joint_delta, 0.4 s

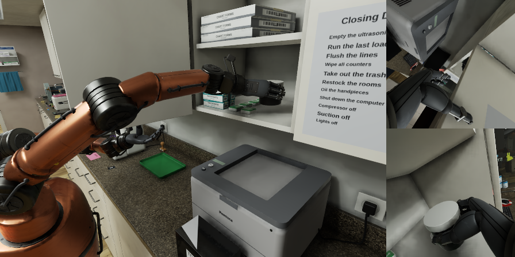R joints 27 40 34 56 75 -38 -33, 730 -442 601, 94 7 -34, 8 -100 0, 65, tips 13 1 105, 18 79 105, 3 79 105, -11 78 102. L joints 38 100 75 127 -38 -33 98, 436 -134 492, 24 -43 87, -49 72 49, 81, tips 13 10 103, 17 -89 104, 3 -90 105, -10 -90 102. Torso joints 362. Camera 92 -804 717, 60 73 -33, 76 -65 -4

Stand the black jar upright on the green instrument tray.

R583321494768454518666485t501524499i500486500m500493500r500496500 L500500500501501499499500t500500500i500500501m500500500r500501500
